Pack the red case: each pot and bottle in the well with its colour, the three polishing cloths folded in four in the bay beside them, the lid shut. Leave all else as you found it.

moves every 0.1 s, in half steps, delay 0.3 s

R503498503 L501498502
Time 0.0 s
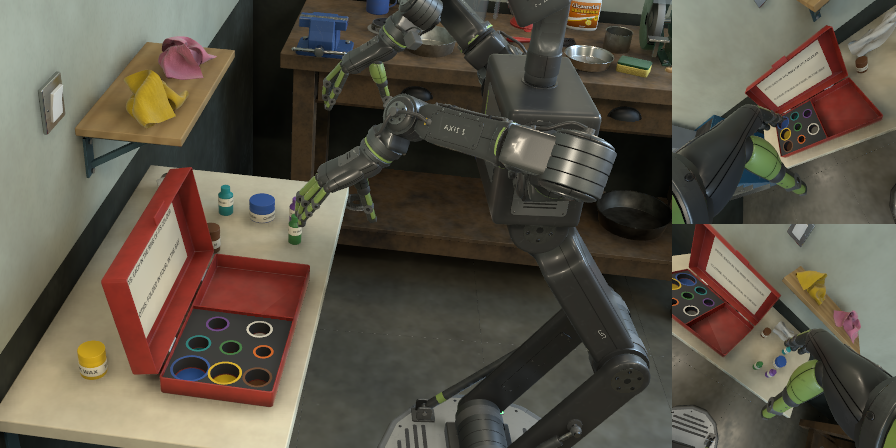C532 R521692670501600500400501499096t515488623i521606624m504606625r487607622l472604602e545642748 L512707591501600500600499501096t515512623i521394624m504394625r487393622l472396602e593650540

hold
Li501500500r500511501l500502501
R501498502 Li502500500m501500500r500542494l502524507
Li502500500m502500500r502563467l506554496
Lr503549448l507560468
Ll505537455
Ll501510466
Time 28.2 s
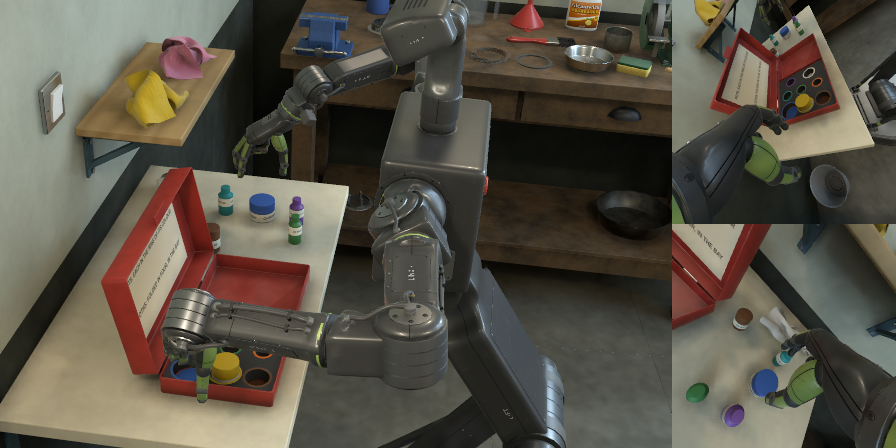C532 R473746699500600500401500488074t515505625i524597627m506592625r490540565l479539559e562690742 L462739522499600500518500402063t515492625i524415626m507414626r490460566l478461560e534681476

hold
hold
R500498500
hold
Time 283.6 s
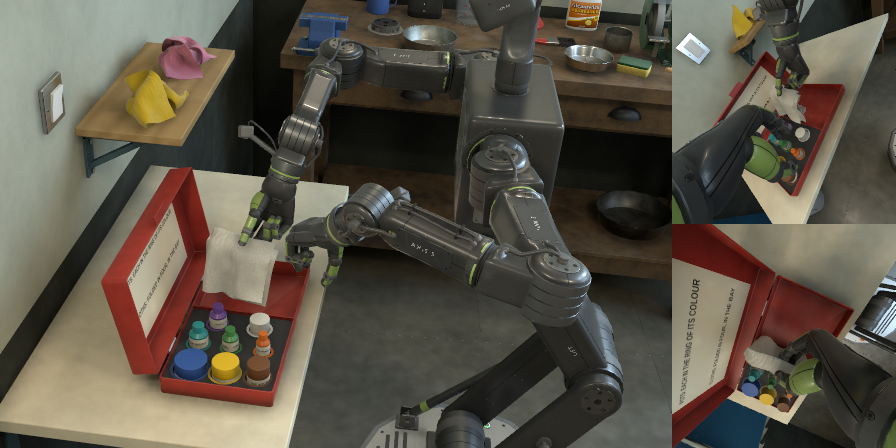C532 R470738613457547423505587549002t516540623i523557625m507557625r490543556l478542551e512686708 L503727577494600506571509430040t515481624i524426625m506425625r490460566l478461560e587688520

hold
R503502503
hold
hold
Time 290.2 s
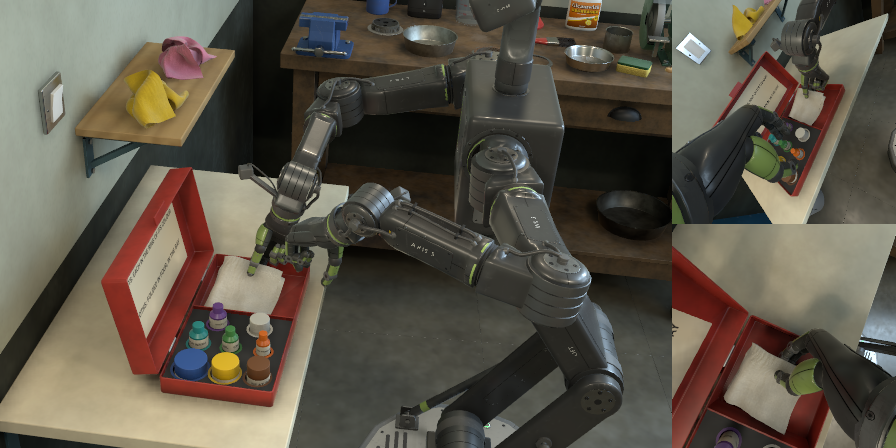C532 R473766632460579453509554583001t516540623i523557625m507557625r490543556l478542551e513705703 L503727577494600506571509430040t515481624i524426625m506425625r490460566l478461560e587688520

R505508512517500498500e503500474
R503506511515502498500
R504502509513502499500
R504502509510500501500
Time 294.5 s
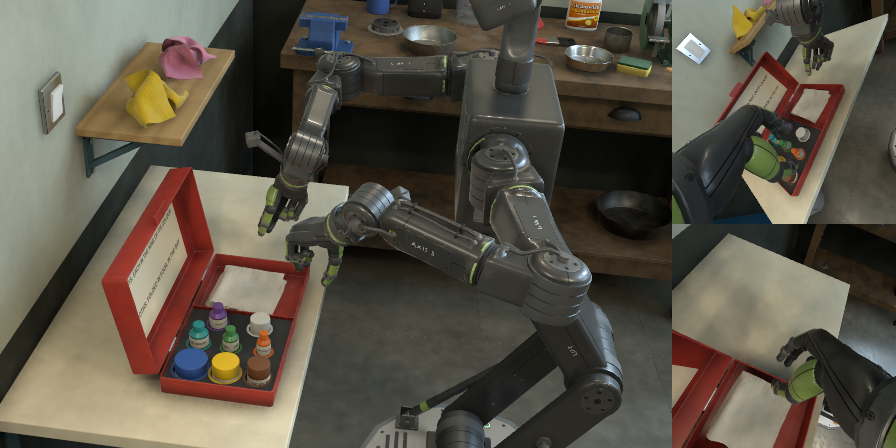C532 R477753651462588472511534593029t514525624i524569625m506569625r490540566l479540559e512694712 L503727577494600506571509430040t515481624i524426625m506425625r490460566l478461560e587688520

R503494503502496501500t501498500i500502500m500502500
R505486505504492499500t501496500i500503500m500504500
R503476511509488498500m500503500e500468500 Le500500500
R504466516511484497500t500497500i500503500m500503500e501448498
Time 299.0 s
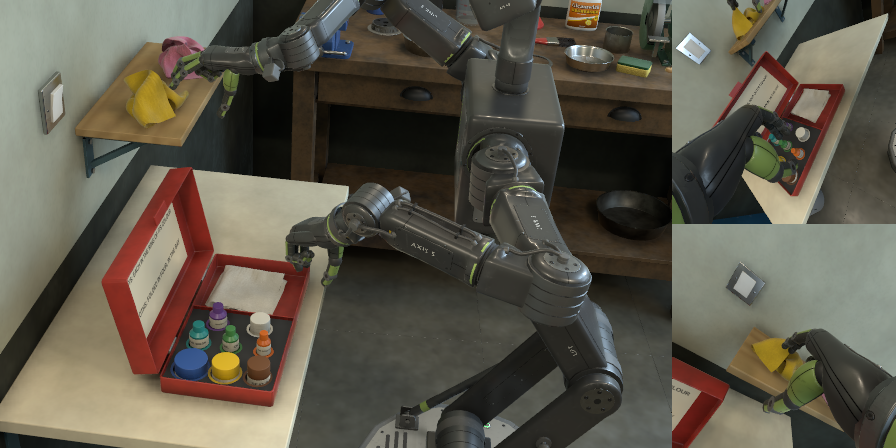C532 R444689663451587507414450512088t515495624i524598625m507598626r490540566l479540559e526647725 L503727577494600506571509430040t515481624i524426625m506425625r490460566l478461560e587688520

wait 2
R501500504
R497502505
R492506508
R487510509
R482514512
R478516513
R478516513
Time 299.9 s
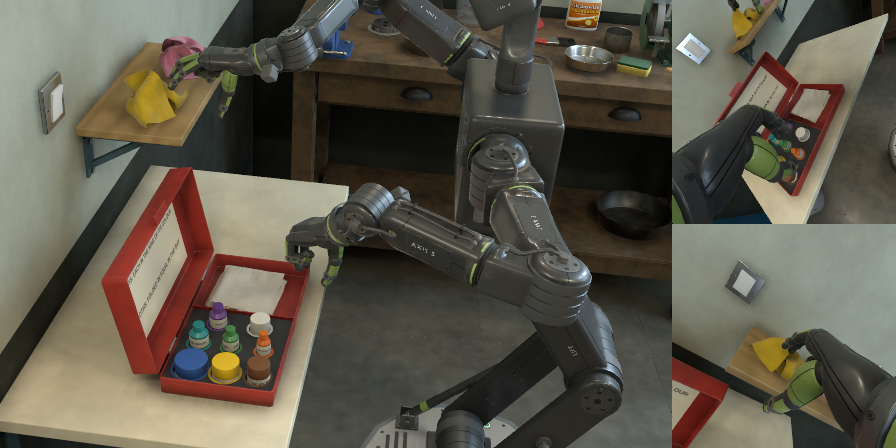C532 R443690664451587507414450512088t515495624i524598625m507598626r490540566l479540559e526648725 L503727577494600506571509430040t515481624i524426625m506425625r490460566l478461560e587688520

R480516511
R484516512
R489518509
R494516507
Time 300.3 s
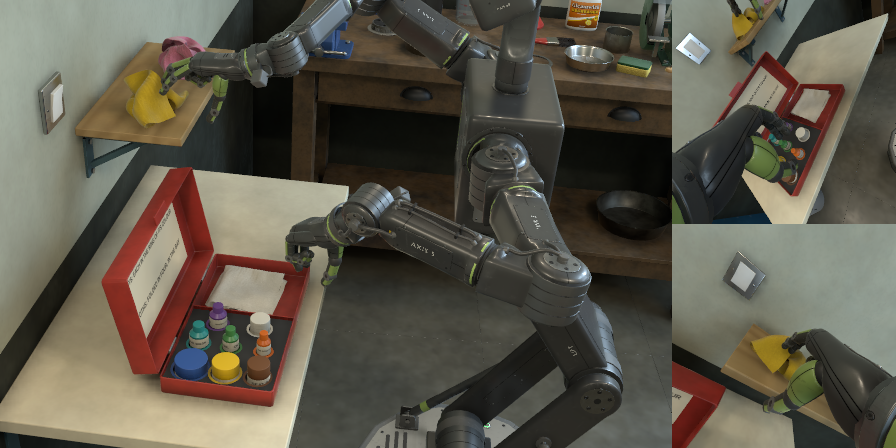C532 R438693666451587506414450512088t515495624i524598625m507598626r490540566l479540559e524651725 L503727577494600506571509430040t515481624i524426625m506425625r490460566l478461560e587688520

R499516504
R503516503
R505516503
R505516503
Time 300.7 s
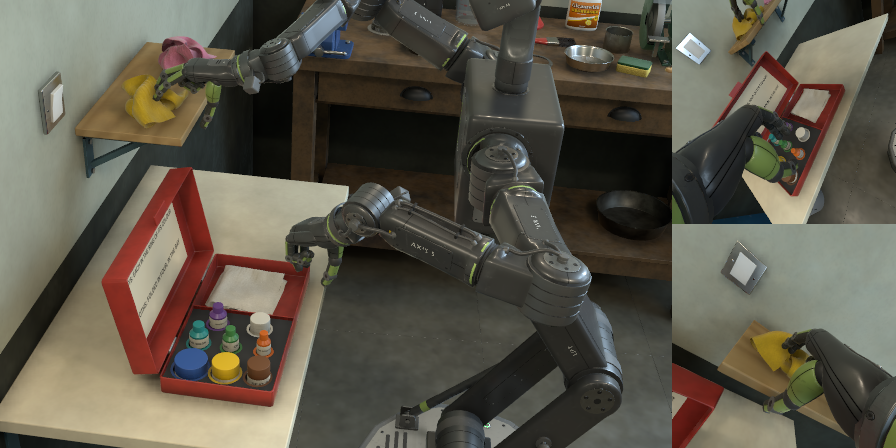C532 R435697667451587506414450512088t515495624i524598625m507598626r490540566l479540559e522654725 L503727577494600506571509430040t515481624i524426625m506425625r490460566l478461560e587688520

R506516502
R506516502
R506516502
R506514502
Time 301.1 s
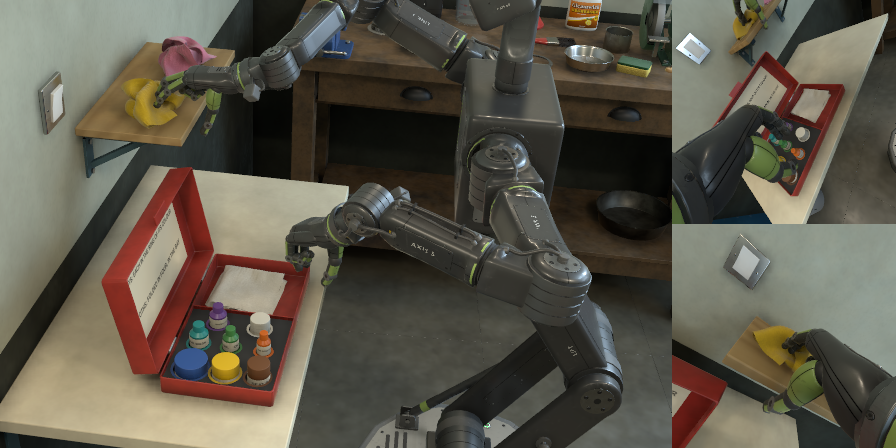C532 R435701668451587506414450512088t515495624i524598625m507598626r490540566l479540559e522655726 L503727577494600506571509430040t515481624i524426625m506425625r490460566l478461560e587688520

R504512501
R503510503
R503508503
hold
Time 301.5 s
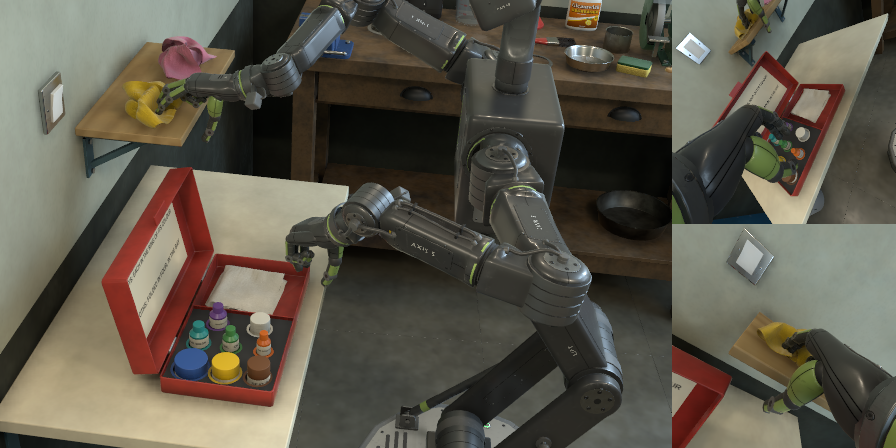C532 R436705668450587507414450512088t515495624i524599625m507598626r490540566l479540559e521657726 L503727577494600506571509430040t515481624i524426625m506425625r490460566l478461560e587688520

Ri500497501
hold
Ri500496501m499497500
hold
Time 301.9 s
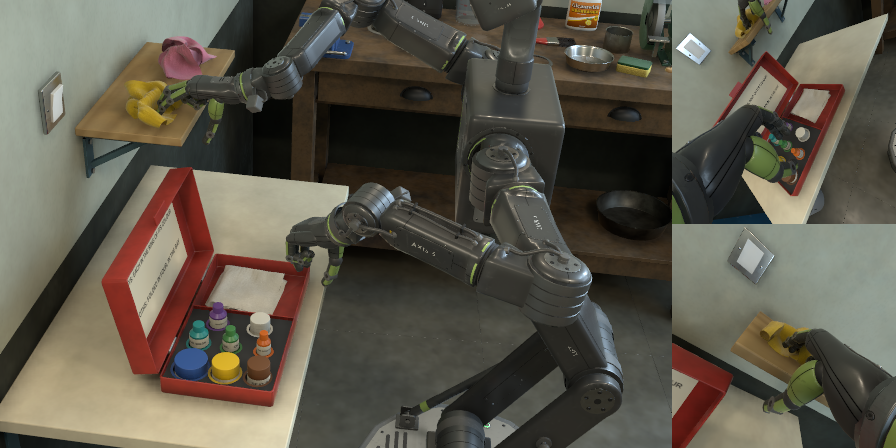C532 R436706668450586507415449512090t515495624i524600625m507600625r490540566l479540559e521657726 L503727577494600506571509430040t515481624i524426625m506425625r490460566l478461560e587688520

Ri500495501
R504504501m500497500
R506504502m500497500
R508502500i499495501m500497500
R512502501i499494501
R516502500
R518502501i500493501
R521502499
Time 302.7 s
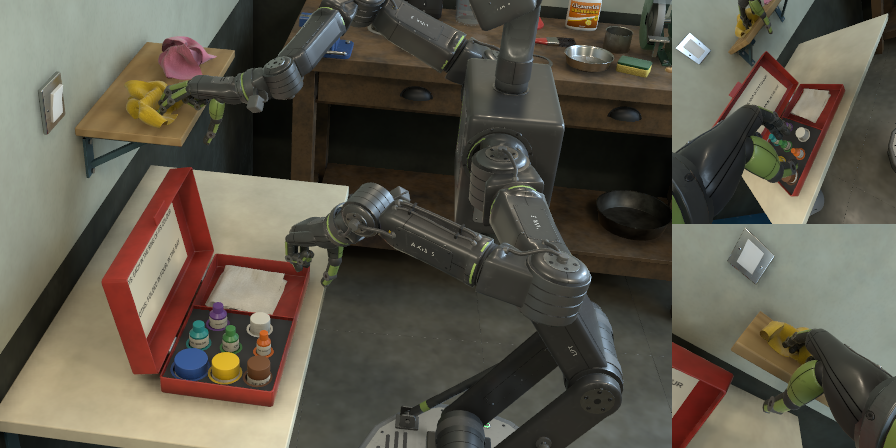C532 R437706667450586507415449512089t515495624i524600625m506599625r490540566l479540559e521657726 L503727577494600506571509430040t515481624i524426625m506425625r490460566l478461560e587688520

R521502499
R521502499i499494501
R518504501m501498501
R521504499i499494502
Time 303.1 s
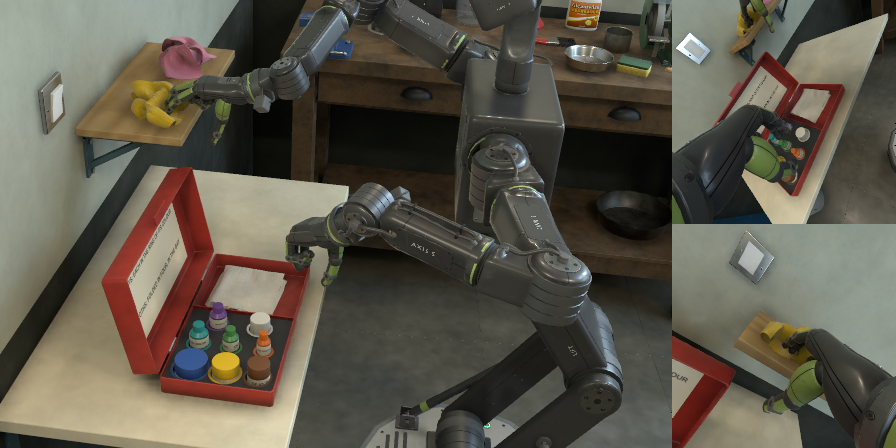C532 R440706667450586507415449512088t515495624i524599625m506598625r490540566l479540559e521656727 L503727577494600506571509430040t515481624i524426625m506425625r490460566l478461560e587688520

R521502499
R521502499
R521504499i500492501
R521504499
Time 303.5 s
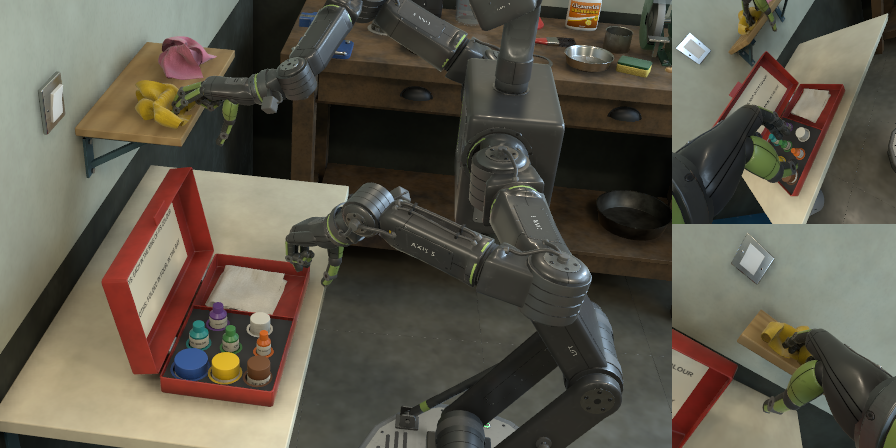C532 R444706667450586507415449512089t515495624i524600625m506598626r490540566l479540559e522655728 L503727577494600506571509430040t515481624i524426625m506425625r490460566l478461560e587688520

R521504499
R521504499m500499500
R518504501
R516504500
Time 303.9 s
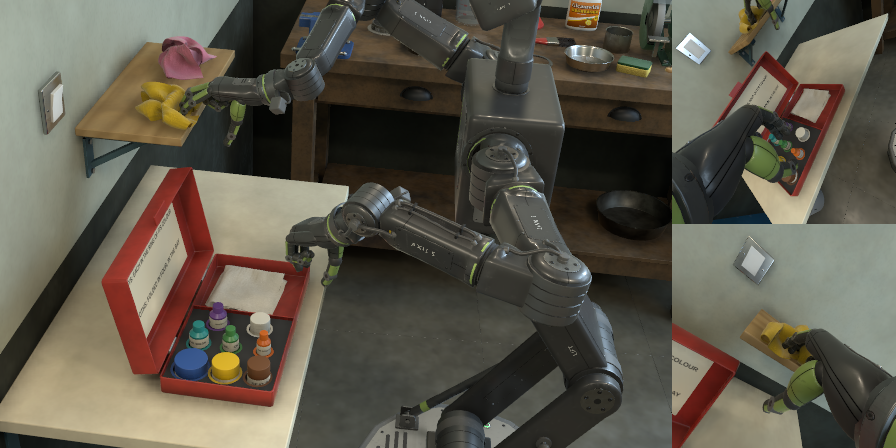C532 R447705666449586507415449512088t515495624i524598625m507598626r490540566l479540559e523654728 L503727577494600506571509430040t515481624i524426625m506425625r490460566l478461560e587688520

R512504501
R510504501
Ri499493501
Rm499499499
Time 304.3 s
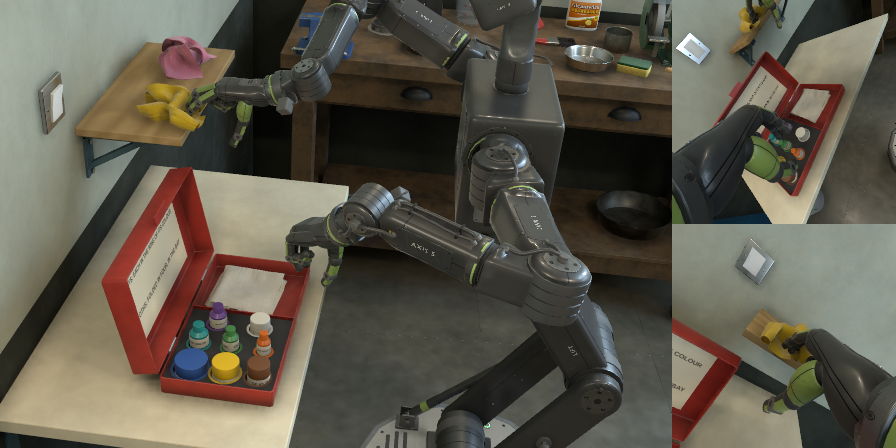C532 R450705666450586507415449512088t515495624i524598625m507598626r490540566l479540559e523654729 L503727577494600506571509430040t515481624i524426625m506425625r490460566l478461560e587688520

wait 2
Rm500501500
Rt500502501i500495501m501498501
R503502503500498500500t500502500i500494501m501499501
R501498502501498502500i500497500
R501494502501500504500t500504501i500496501m500497500r500500499
R502490501502500509500t500503500i500495500m500496500
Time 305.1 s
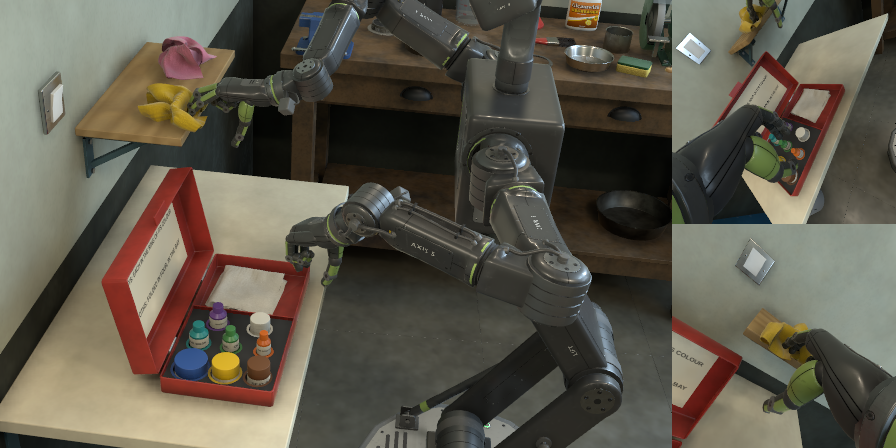C532 R451706666450586507415449512088t515495624i524599625m506597625r490540566l479540559e524653729 L503727577494600506571509430040t515481624i524426625m506425625r490460566l478461560e587688520

R500484500503500513500t500504501i500498501m500499500
R500482500502500515500t500501499i500497500m500496500
R500484500502500515500t500502500i500497500r500500501
R500490500502500517500t500501499i500498499m500495499
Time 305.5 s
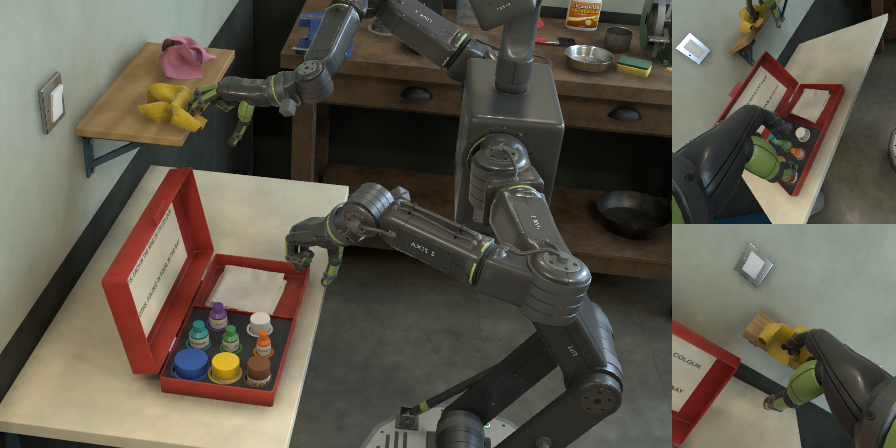C532 R450705666446584507417446511080t515499625i524595626m507594625r490540566l479540559e524653729 L503727577494600506571509430040t515481624i524426625m506425625r490460566l478461560e587688520

R500494500501500519500t500503500i500497500m500496500
R500498500502500521500t500503500i500496500m500495500e494504484
R499500502502500521500t500504500i500495500
R498500501502500521500t500504500i500496500m500495500
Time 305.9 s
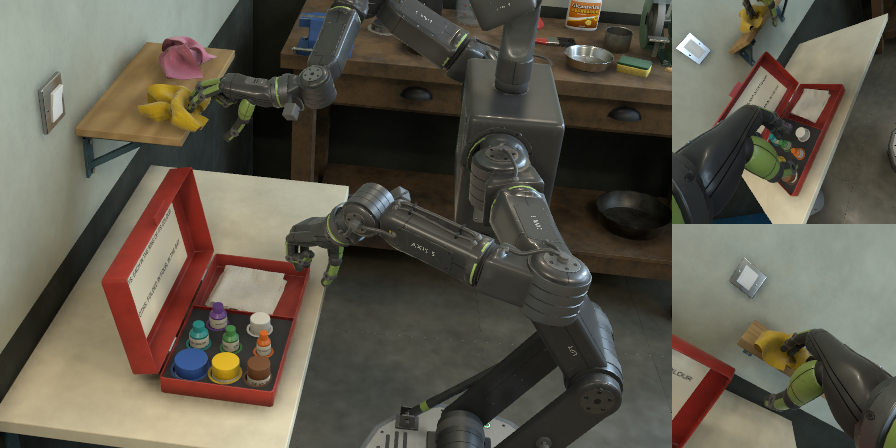C532 R449702666437577509424436510074t515502625i524591626m506590625r490540566l479540559e523653727 L503727577494600506571509430040t515481624i524426625m506425625r490460566l478461560e587688520

R498500499503500519500t500504500i500496500
R500500500502500521500t500504500i500496500m500495500
R499500502502500521500t500504500i500496500
R500502500502500521500t500504500i500495500m500495500e498492462
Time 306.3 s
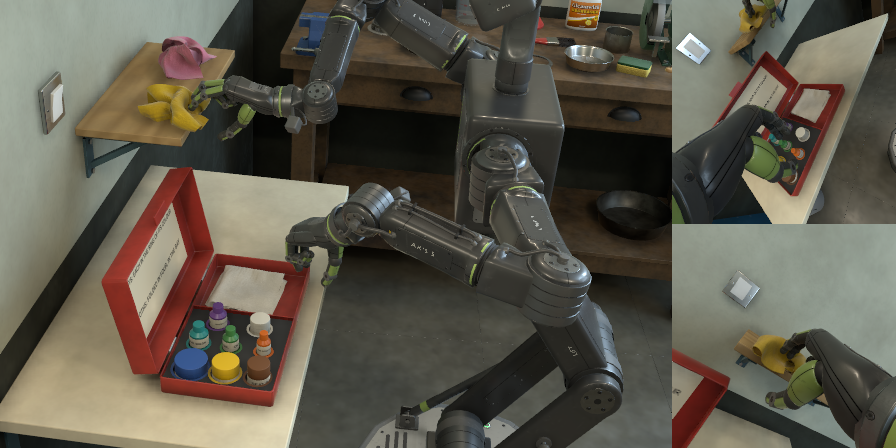C532 R448701666426566510434425509064t515506625i523586626m506585625r490540566l479540559e522655725 L503727577494600506571509430040t515481624i524426625m506425625r490460566l478461560e587688520

R498502499502500521500t500504500i500495500e504472439
R498498499502500521500t500504500i500495500m500495500e506470431
R498498499502500521500t500504500i500495500e505480435
R498502501503500519500t500504500e504492439
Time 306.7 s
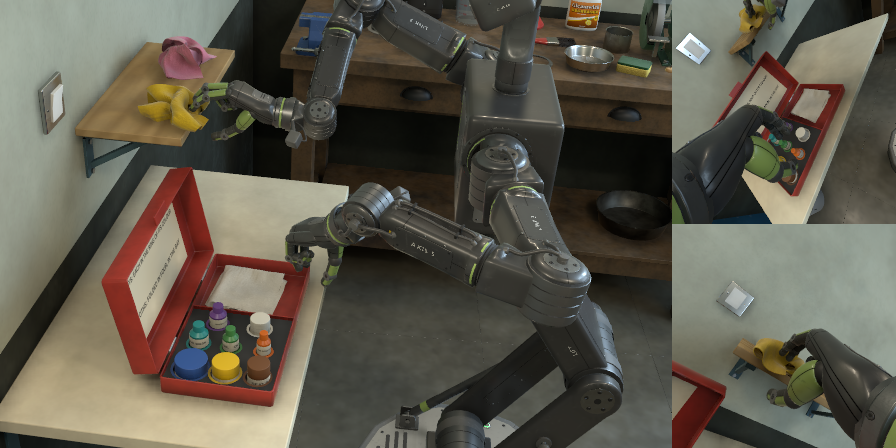C532 R447702665417554511446416507054t515511625i523581626m506579625r490540566l479540559e520656720 L503727577494600506571509430040t515481624i524426625m506425625r490460566l478461560e587688520

R499502502504500518500t500504500e501500449
R499500502502500515500i500498500m500498500r500500499e499504456
R501498502501500513500t500507499i500496499m500496499r500500498l500500499
R501498502500502508500t500501500i500501500m500501500r499500500l500499500
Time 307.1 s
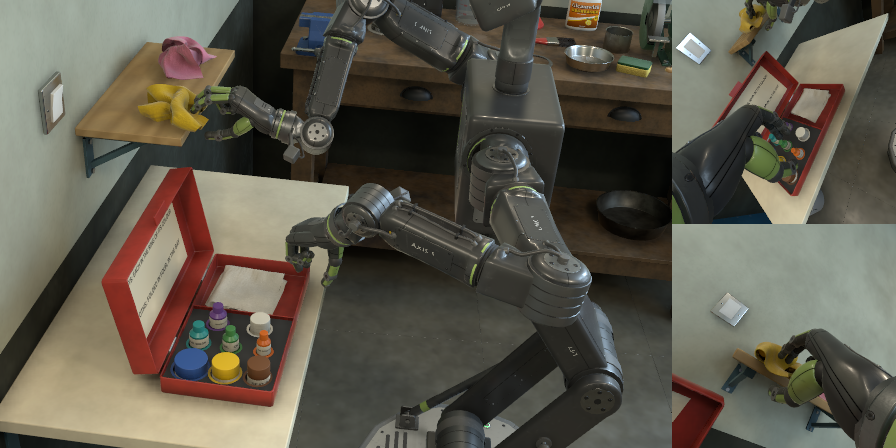C532 R446702665409540512460408505044t515516625i523575626m506575625r490540566l479540559e522651707 L503727577494600506571509430040t515481624i524426625m506425625r490460566l478461560e587688520

Ri500502500m500502500r500500501
Rr500500501
hold
hold
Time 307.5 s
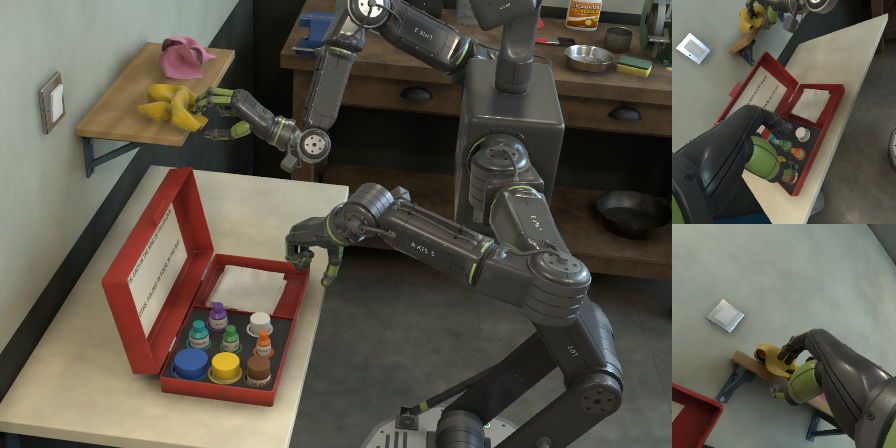C532 R445702665406531512469405504036t515521624i523572625m506572625r490540565l479539559e521652701 L503727577494600506571509430040t515481624i524426625m506425625r490460566l478461560e587688520

Rt500504500i500499500m500499500
Rt500509499i500496500m500497500r500500498l500501499
R503500503t500503499i500499500m500499500r500500499l500501500
Rt500499500i500499500m500499500r500500501
Rt499500500i500499500r500500501
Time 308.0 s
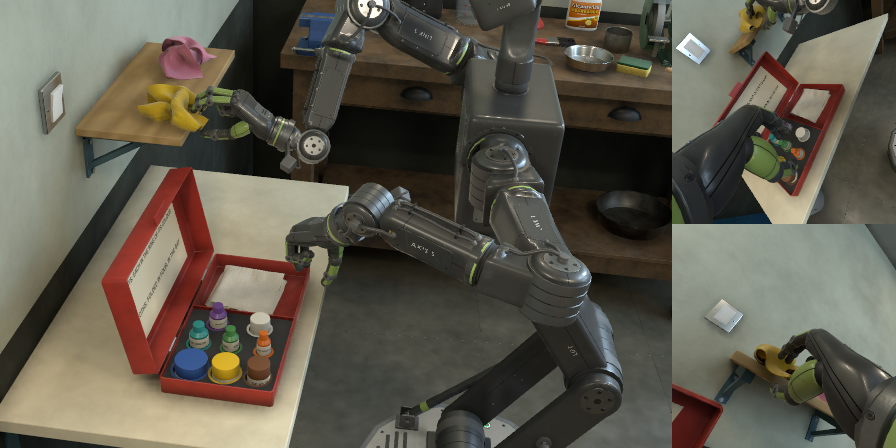C532 R445701665406531513469405504039t515520625i523574625m506574625r490540566l478539559e521652701 L503727577494600506571509430040t515481624i524426625m506425625r490460566l478461560e587688520

Rt500506499i500496499m500497499r500500499l501500499e505496491
Rt500501500i500499500m500499500r500501500l501499500
Rt501505499i500497499m500496499r500500499l500500499
Rt500500501i500497501m500496501r500500501l500500501
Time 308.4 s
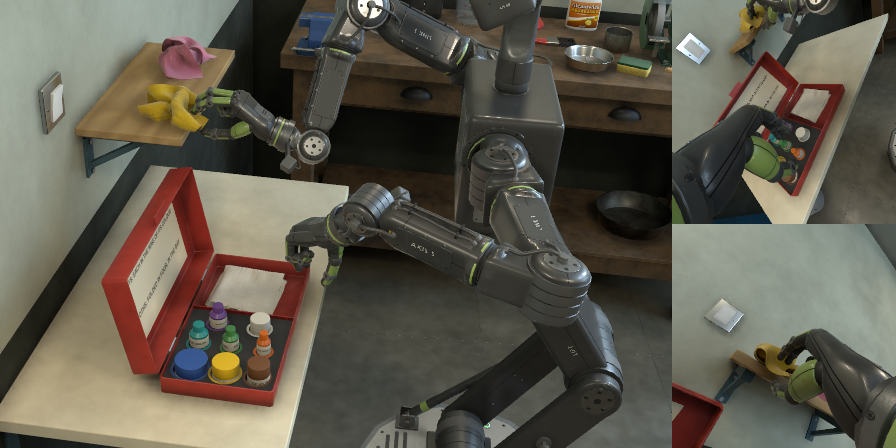C532 R445702665406531513469405504034t515523624i523572625m506572625r490540566l478540559e521653701 L503727577494600506571509430040t515481624i524426625m506425625r490460566l478461560e587688520

R503500503t500498501i500501501m500501501
R505500503t500503500i500499500m500499500r500500499l501500500
R505500503t500503500i500496500m500496500r499500500l500500501
Rt500504499i500496499m500497499l500499500
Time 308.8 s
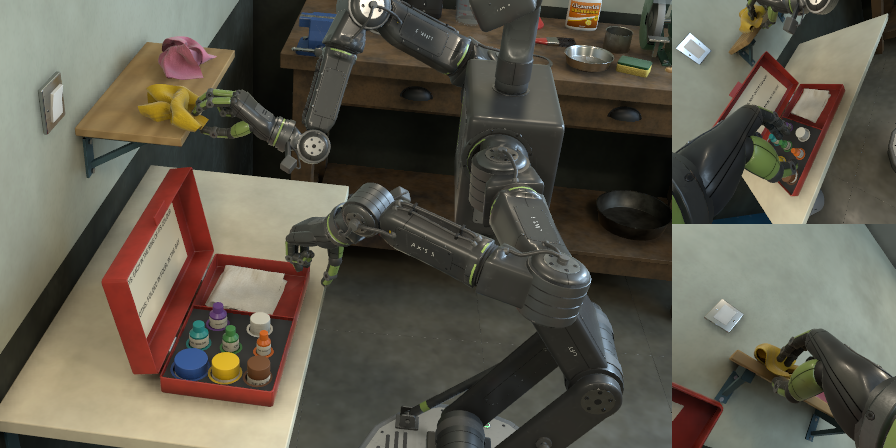C532 R445702665406531513469405504025t515528624i523568625m506568625r490540565l479539559e522652700 L503727577494600506571509430040t515481624i524426625m506425625r490460566l478461560e587689520

R503500503t500508498i500494499m500495499r500500498l500500498
Rt500501500i500499500m500499500r501500500l501500500
R503498503t500504500i500498500m500498500r500500499l500500499
Rt500495502i500502501m500501501r500500501l500500501
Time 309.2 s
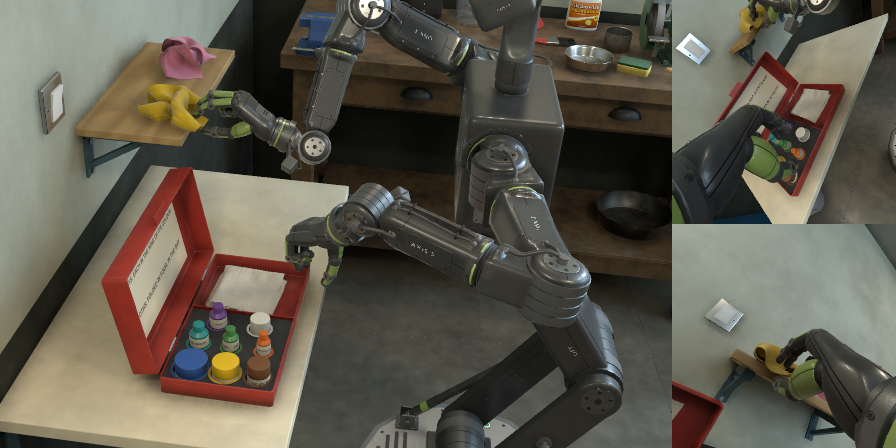C532 R446702665406531513469405504021t515530624i523565625m506566625r490540566l479539560e522652700 L503727577494600506571509430040t515481624i524426625m506425625r490460566l478461560e587689520

Rt500496501m500500501r500500501
R503498503i500501500
hold
hold
Rt500504499i500499500m500498499
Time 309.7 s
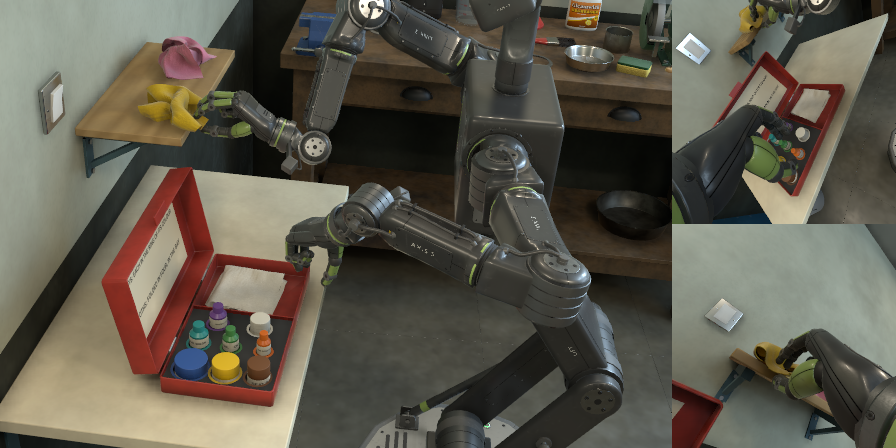C532 R446702665406531513469405504019t515531624i524564626m506565625r490540565l479539559e522652700 L503727577494600506571509430040t515481624i524426625m506425625r490460566l478461560e587689520

Rt501510497i500496499m500495498r500501498l500500499
Rt500504499i500499500m500498499r500501500l501500500
Rt501508498i499497499m500496499r500500498l500500499
Rt501513496i499494498m500494498r500500497l501500497
Rt501514496i499493498m499493498
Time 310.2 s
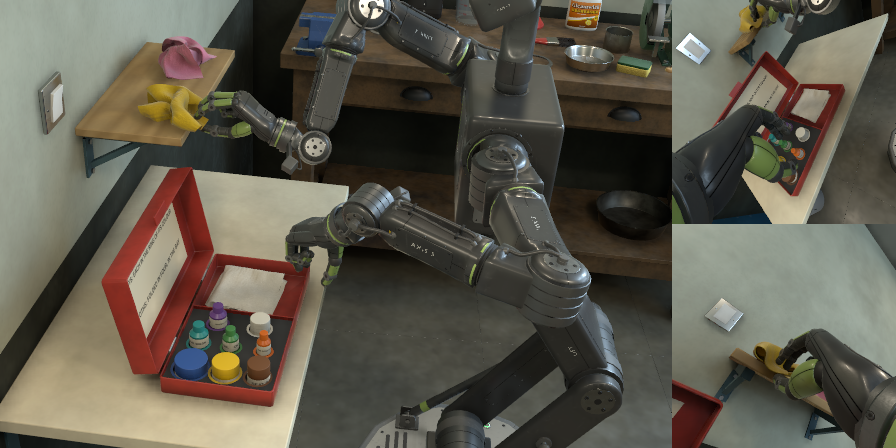C532 R446702665406531513469405504011t516535623i523562625m506561624r490541565l479539559e522652700 L503727577494600506571509430040t515481624i524426625m506425625r490460566l478461560e587689520

Rt501511496i499494498m499494498r500500497
Rt501509496i499494498m500495498r500500497l500500498
Rt501509496m500495498l500500498
Rt501509496i500493498r500500497l500501498
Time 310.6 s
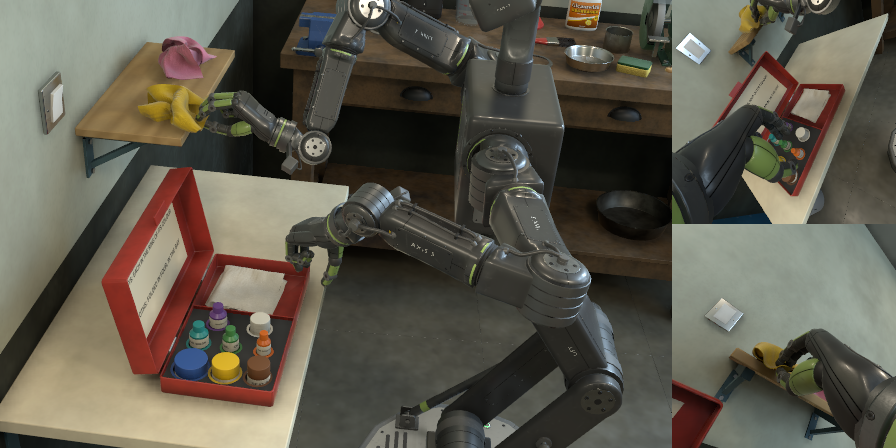C532 R446702665406531513469405504000t516544621i523558624m506556623r490540562l479539556e522652700 L503727577494600506571509430040t515481624i524426625m506425625r490460566l478461560e587689520

Rt501510496l500501498
Ri499492498m500495498r500501498l500501498
Rr499501498l500501498
Rt501511496m500494498
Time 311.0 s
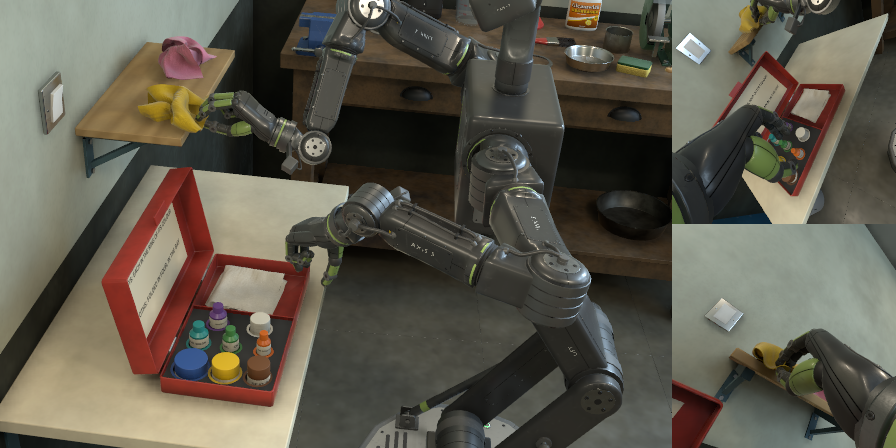C532 R446702665406531513469405504000t517545621i523558624m506555623r491540559l479540554e522652700 L503727577494600506571509430040t515481624i524426625m506425625r490460566l478461560e587689520

Rr500501499l500501499
Ri499492497
Rt501512495i499491497m499494497r500502499
hold
R503494503501500498500
R506490502501500496500m500494497
R510488503499500496500e504490518
R512484503498500493500m500494497e503490526
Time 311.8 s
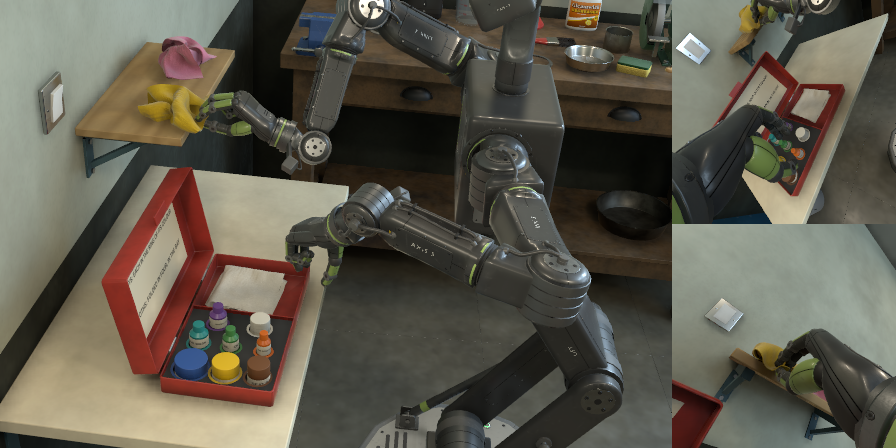C532 R446702665406531513469405504000t517544621i524557625m506554624r490543556l478542551e522652700 L503727577494600506571509430040t515481624i524426625m506425625r490460566l478461560e587689520

R509480505498500491500t501513495e508484525
R512478503499500489500e512478526
R516476502499500487500e513480528
R518472503497500487500i498490497m499493497e513480537
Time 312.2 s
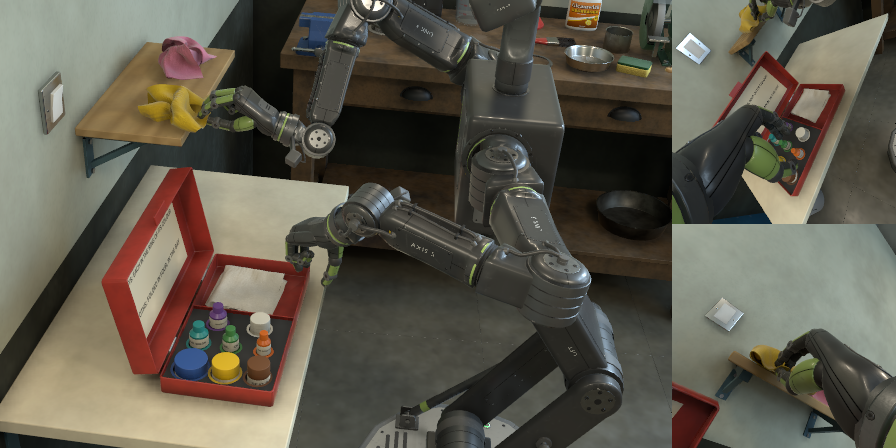C532 R447700665407535513466406505000t517544622i524557625m506554623r490543556l478542551e522650703 L503727577494600506571509430040t515481624i524426625m506425625r490460566l478461560e587688520

R520470503498500485500e511484542
R520470503498500483500e514482541
R519468505496500482500t501514494
R521468506496500484500
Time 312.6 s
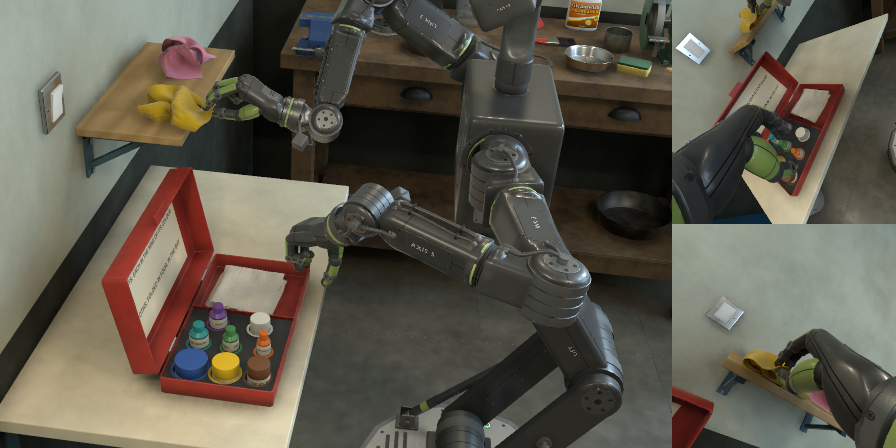C532 R450696666411543512457410506000t517545622i524558625m506554624r490543556l478542551e525646710 L503727577494600506571509430040t515481624i524426625m506425625r490460566l478461560e587689520

R522468504498500485500
R520470503498500483500
R517474505498500485500m500493496e518488526
R515480504499500489500e508498525
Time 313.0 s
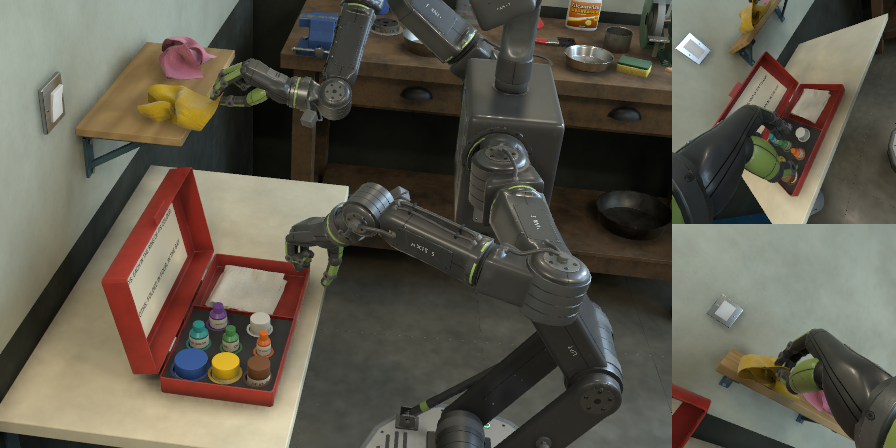C532 R455690666418556511445417508000t517545622i523557625m506553624r490543556l478542551e529641718 L503727577494600506571509430040t515481624i524426625m506425625r490460566l478461560e587688520

R509486505498500493500e501504519
R506490502i498490496e499504512
hold
R504498501500500500500
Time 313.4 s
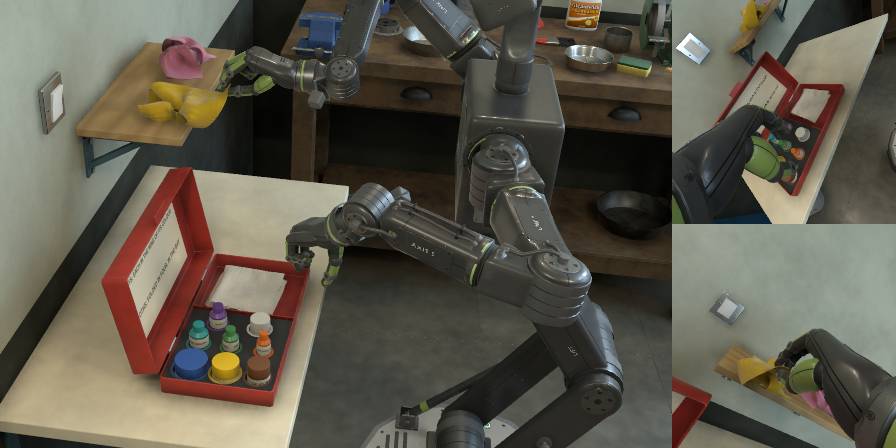C532 R458685666423563510437423508000t517545622i523557625m506553624r490543556l478542551e533638723 L503727577494600506571509430040t515481624i524426625m506425625r490460566l478461560e587688520

hold
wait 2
R503492505501500498500
R507484506
R510470509499498498500
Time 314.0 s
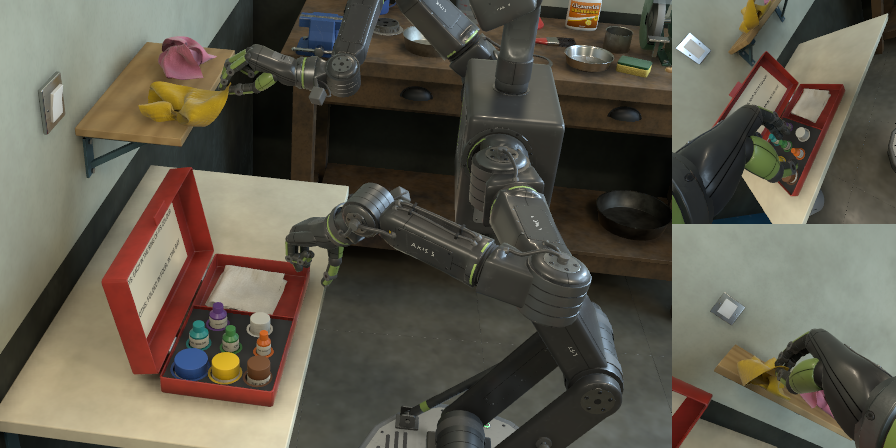C532 R458685666424564510436423509000t517545622i523557625m506553624r490543556l478542551e533638725 L503727577494600506571509430040t515481624i524426625m506425625r490460566l478461560e587688520

R512460509499498496500
R513450512500498494500
R515444514498496491500
R517440515498496491500
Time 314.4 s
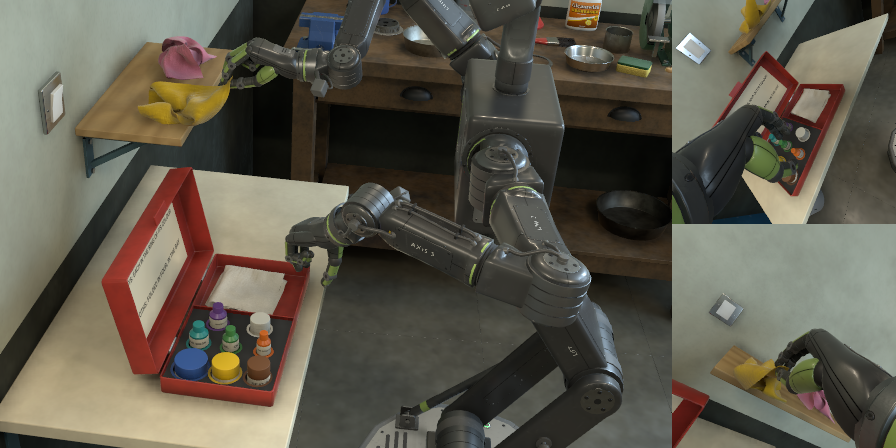C532 R459681667425566509435425508000t517545622i523557625m506553624r490543556l478542551e535637726 L503727577494600506571509430040t515481624i524426625m506425625r490460566l478461560e587688520

R517440515500498492500
R517442515500498492500
R517442515498496493500
R521446516498496493500
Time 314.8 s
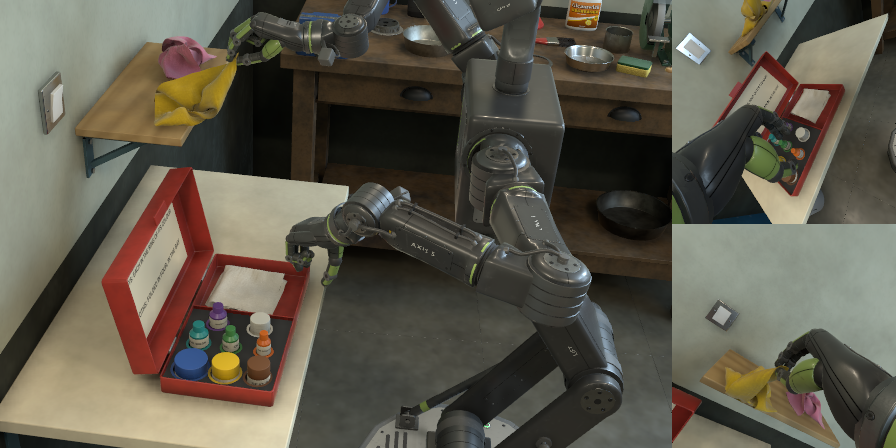C532 R462669669429570507430429507000t517545622i523557625m506553624r490543556l478542551e542633732 L503727577494600506571509430040t515481624i524426625m506425625r490460566l478461560e587688520

R524448519500496494500
R528454520500496492500
R529458522500496492500
R531460523500496494500
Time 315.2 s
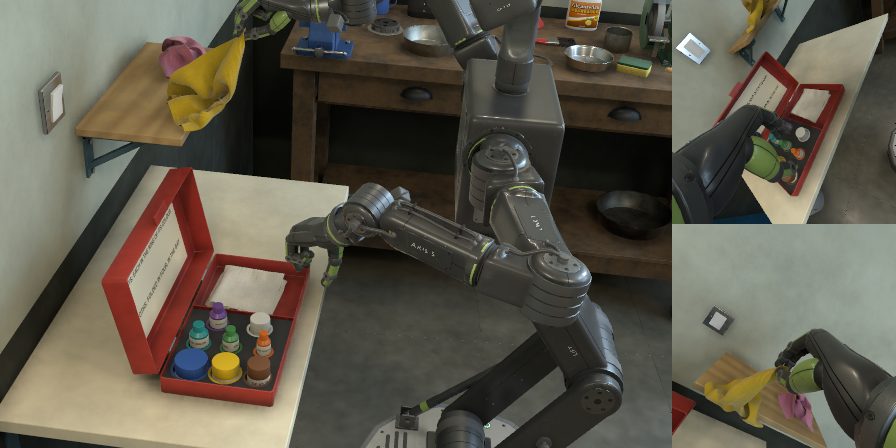C532 R465659672432574505427432506000t517545622i523557625m506553624r490543556l478542551e549630737 L503727577494600506571509430040t515481624i524426625m506425625r490460566l478461560e587688520

R533462523500496494500
R535462524498494493500e535496524
R535464524498494491500
R533468523500496492500
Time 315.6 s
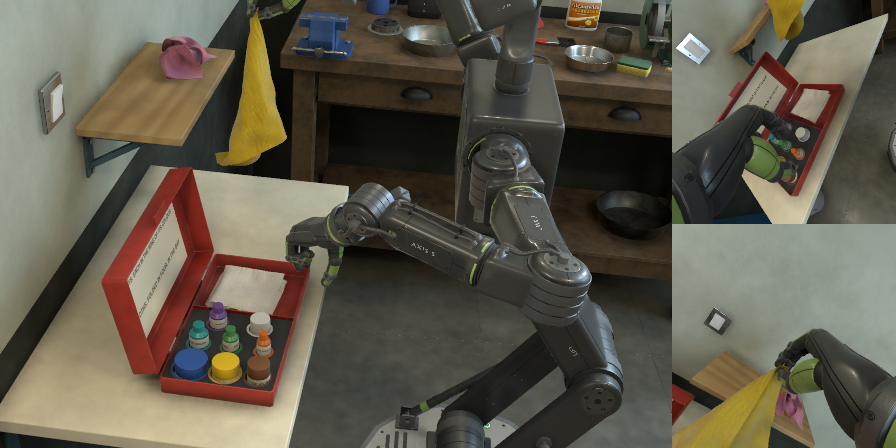C532 R472649676437577503423437503000t517545622i523557625m506553624r490543556l478542551e555628743 L503727577494600506571509430040t515481624i524426625m506425625r490460566l478461560e587688520

R530474520500496492500e511510522
R522488518500496492500e500518525
R516502519500496492500e496518524
R510516517500494492500
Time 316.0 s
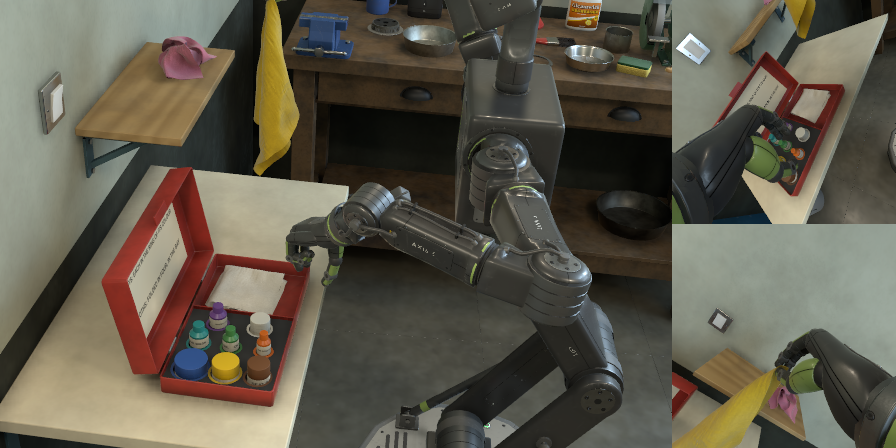C532 R479642681441581500419441500000t517545622i523557625m506553624r490543556l478542551e562628748 L503727577494600506571509430040t515481624i524426625m506425625r490460566l478461560e587688520

R507526514501494490500
R505534514501496490500
R505532512501496490500
R505532512501494490500
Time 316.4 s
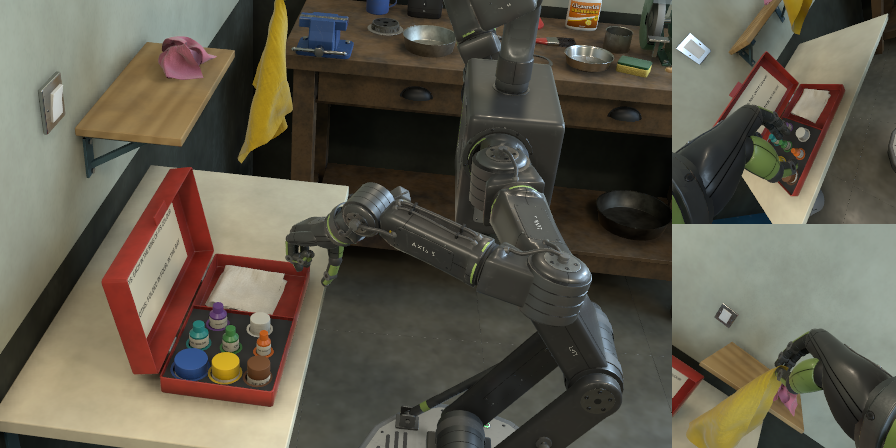C532 R482643683446584499416446498000t517545622i523557625m506553624r490543556l478542551e562632753 L503727577494600506571509430040t515481624i524426625m506425625r490460566l478461560e587688520

R505534512499494489500
R503536513499496489500
R499536510501496488500
R495538505501496488500
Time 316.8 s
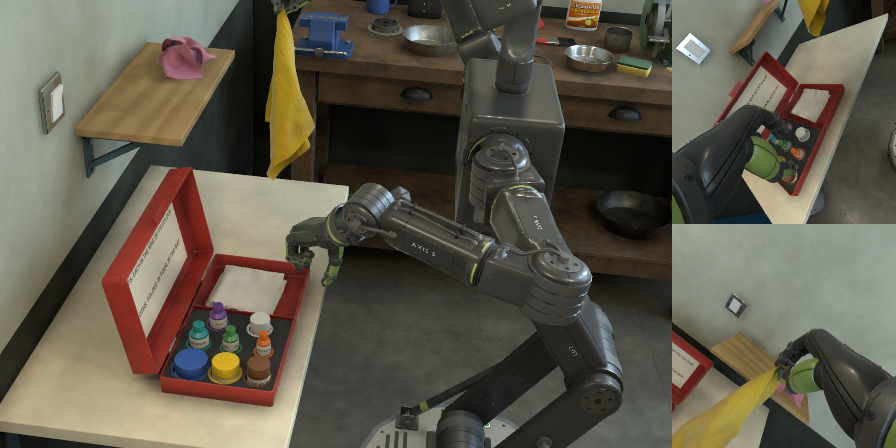C532 R483652686453588497412453493000t517545622i523557625m506553624r490543556l478542551e561635757 L503727577494600506571509430040t515481624i524426625m506425625r490460566l478461560e587688520

R491538502501496488500m499493497
R489540501501496488500
R488540499501496488500e486506496
R486542498501496488500
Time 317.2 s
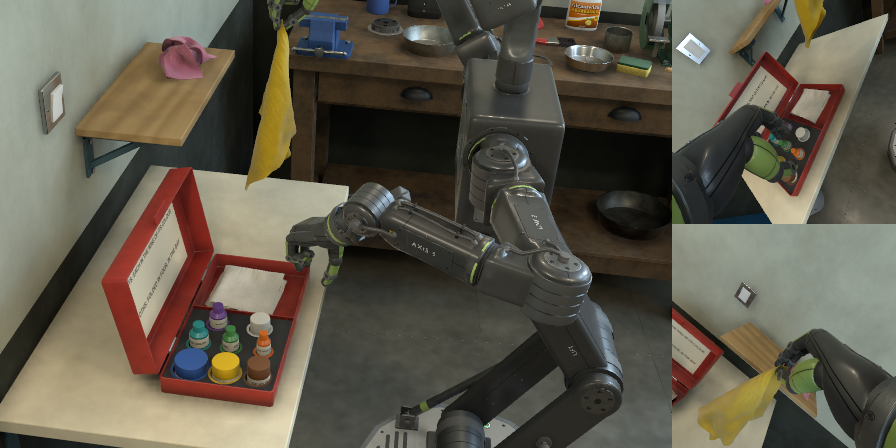C532 R482660687461592496408461491000t517545622i523557625m506553624r490543556l478542551e559638759 L503727577494600506571509430040t515481624i524426625m506425625r490460566l478461560e587688520

R488540499501496488500
R488540499501496488500
R486542498501496488500
R486542498502496486500
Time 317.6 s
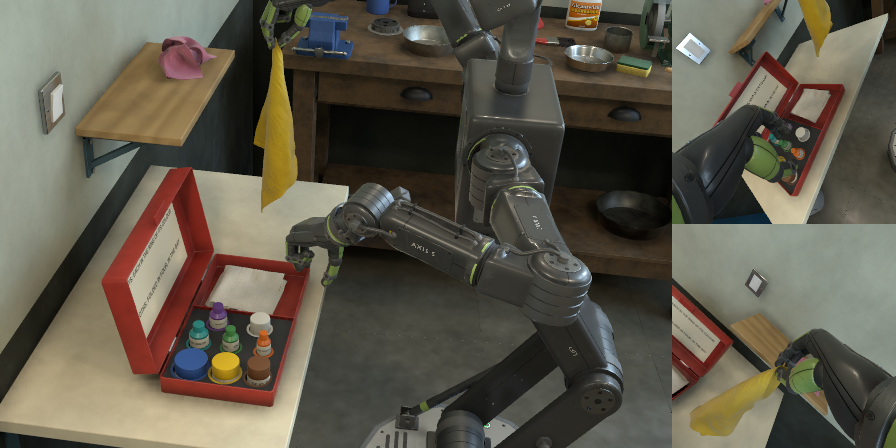C532 R480669686470595496405470487000t517545622i523557625m506553624r490543556l478542551e556640758 L503727577494600506571509430040t515481624i524426625m506425625r490460566l478461560e587688520

R488540499501496488500
R490534499503498490500
R492530500502498492500
R494520500502498494500
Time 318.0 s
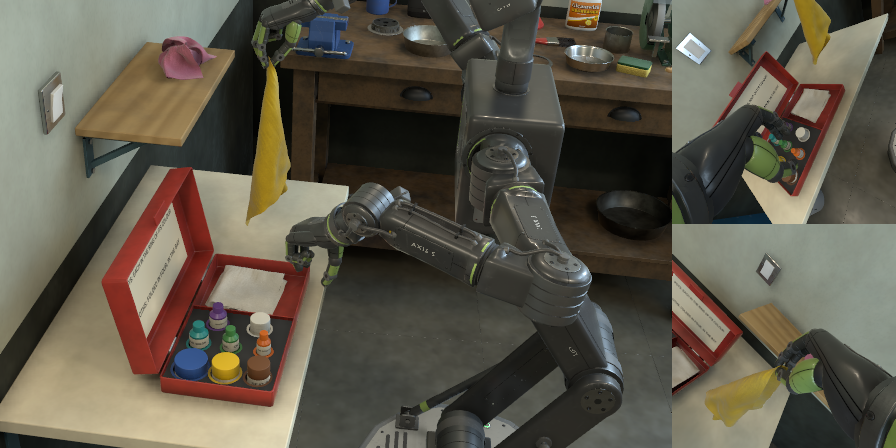C532 R477678685479598496404479484000t517545622i523557625m506553624r490543556l478542551e551643757 L503727577494600506571509430040t515481624i524426625m506425625r490460566l478461560e587688520

R498512501499498496500
R501504502
hold
R503498503500500500500m500493496
